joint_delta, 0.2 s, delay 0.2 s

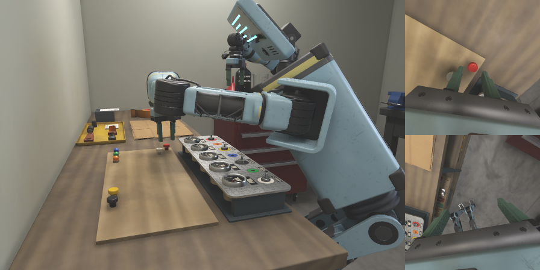R joints 156 58 -86 102 -65 116 -117, 448 -324 1077, 0 0 -100, -22 -98 0, 110. L joints 132 26 -92 85 97 -92 27, 576 124 879, 0 0 -100, -53 -85 0, 41. Torso joints 297. Base. Camera -21 1031 1152, 42 -88 -24, -90 -43 0

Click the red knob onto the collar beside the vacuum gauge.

L493499498499493507500500 B500500500
